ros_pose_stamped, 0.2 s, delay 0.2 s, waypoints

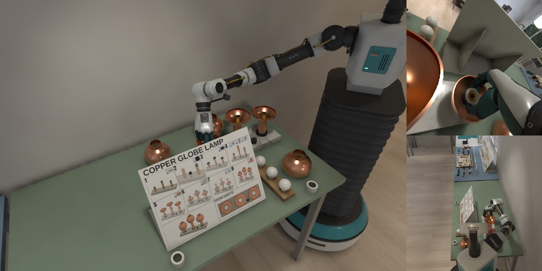R 472 -572 113, -1 -1 -100, 89 45 -1, 35, tips 14 20 124, 25 70 125, 7 71 125, -10 40 60, -21 40 54. Base. Camera 1245 -203 857, -69 -35 -64, -42 91 -5
pose: {position: {x: 0.4724, y: -0.5716, z: 0.1125}, orientation: {x: -0.524, y: -0.852, z: 0.005, w: 0.003}}
gripper: {position: 0.0351}
thumb: {thumb_x: 0.0140, thumb_y: 0.0202, thumb_z: 0.1240}
index: {index_x: 0.0246, index_y: 0.0701, index_z: 0.1253}
middle: {middle_x: 0.0068, middle_y: 0.0705, middle_z: 0.1253}
ring: {ring_x: -0.0095, ring_y: 0.0402, ring_z: 0.0598}
little: {little_x: -0.0210, little_y: 0.0396, little_z: 0.0544}
base: {forward: 0.0000, left: 0.0000, turn_left: 0.000}

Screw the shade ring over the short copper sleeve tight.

pose: {position: {x: 0.4712, y: -0.5727, z: 0.1117}, orientation: {x: -0.758, y: -0.652, z: 0.001, w: -0.002}}
gripper: {position: 0.0199}
thumb: {thumb_x: 0.0189, thumb_y: 0.0424, thumb_z: 0.1189}
index: {index_x: 0.0227, index_y: 0.0583, index_z: 0.1223}
middle: {middle_x: 0.0061, middle_y: 0.0581, middle_z: 0.1212}
ring: {ring_x: -0.0096, ring_y: 0.0403, ring_z: 0.0575}
little: {little_x: -0.0211, little_y: 0.0406, little_z: 0.0519}
base: {forward: -0.0001, left: 0.0000, turn_left: -0.001}
